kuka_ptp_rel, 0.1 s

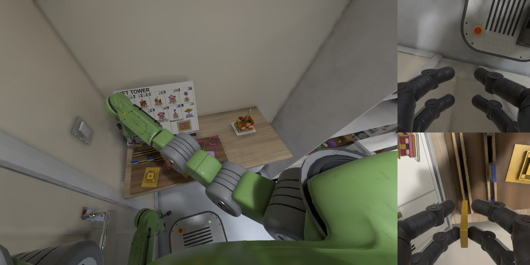R joints -39 46 34 22 141 118 7, 562 203 1031, 8 7 -99, -99 13 -7, 17, tips 18 -17 147, 18 16 146, -18 11 147, -18 -10 147. L joints -4 -46 21 95 23 -82 39, 195 192 691, 0 0 -100, -98 -20 0, 21, tips 18 18 146, 18 -18 147, -18 -18 147, -18 18 147. Torso joints 781. Base. Head -14 53. Camera 102 -15 1619, 58 -14 -80, -24 -97 0

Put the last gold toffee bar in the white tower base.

R: PTP_REL {A1 0.97, A2 -4.44, A3 4.62, A4 1.38, A5 -1.41, A6 2.46, A7 -1.85}
R: GRIP(17.4)
L: PTP_REL {A1 -0.17, A2 -0.11, A3 0.01, A4 0.10, A5 -0.05, A6 0.06, A7 0.16}
L: GRIP(20.7)
